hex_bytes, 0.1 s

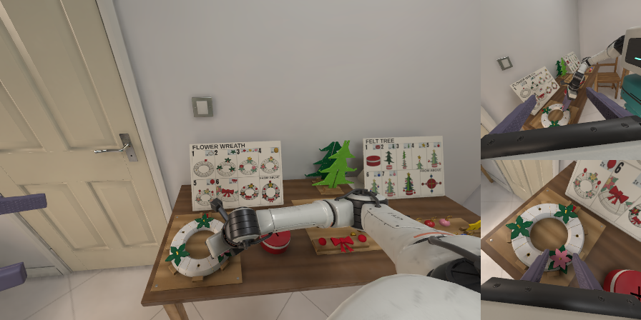R -63 532 346, -27 88 39, 82 0 57, 59. L -294 200 150, 76 28 58, 60 3 -80, 128. Base. Head -36 30. Camera 1364, 0 50 87, 100 0 0

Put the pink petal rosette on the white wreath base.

7FF800818800800800904800800800800800800000800800800800800
